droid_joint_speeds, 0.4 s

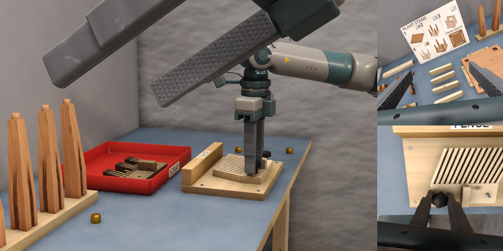R joints 88 39 -78 87 -93 101 44, 673 -258 56, 0 0 -100, 6 -100 0, 32. L joints 8 87 50 137 -98 101 35, 436 508 350, 81 20 -55, 8 -97 -24, 128. Torso joints 566. Base. Camera 184 825 397, 51 -83 -20, -85 -52 0

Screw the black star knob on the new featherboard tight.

[0.01, 0.01, -0.01, 0.01, 0.01, -0.02, 2.13, 1.00, 0.00, 0.00, 0.00, 0.00, 0.00, 0.00, 0.00, 0.00, 0.000, 0.000, 0.000, 0.000]
